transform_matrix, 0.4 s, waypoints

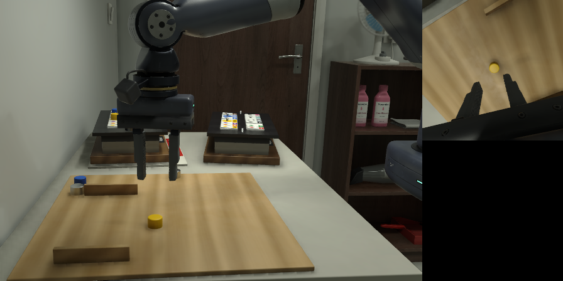R 675 165 100, -1 0 -100, 99 -16 -1, 39. Base. Camera 664 823 308, -11 -97 -23, -99 10 2
matrix: 0.157 0.988 -0.008 0.675 0.988 -0.157 0.000 0.165 -0.002 -0.008 -1.000 0.100; gripper: 0.039
base: 0.000 0.000 0.000

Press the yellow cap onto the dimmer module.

matrix: 0.156 0.988 -0.003 0.678 0.988 -0.156 0.004 0.167 0.003 -0.003 -1.000 0.080
